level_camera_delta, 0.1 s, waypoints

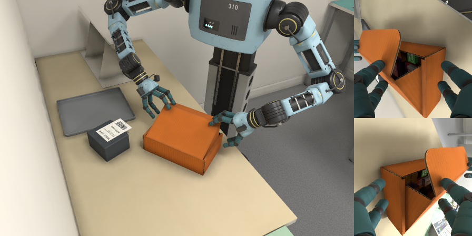R -32 751 937, 59 69 -41, 63 -72 -29, 83, tips 19 -50 131, 19 50 131, -19 50 131, -19 -50 131. L 192 751 811, -65 69 31, 57 72 -40, 85, tips 18 50 131, 19 -51 131, -19 -50 131, -19 50 131. Base. Camera 858, 2 65 76, 100 -3 0

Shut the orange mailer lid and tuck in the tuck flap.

R495487495499500499489t500512500i500499500m500489500r500511500 L499486492500500501490t500487500i500499500m500511500r500487500 B500500500
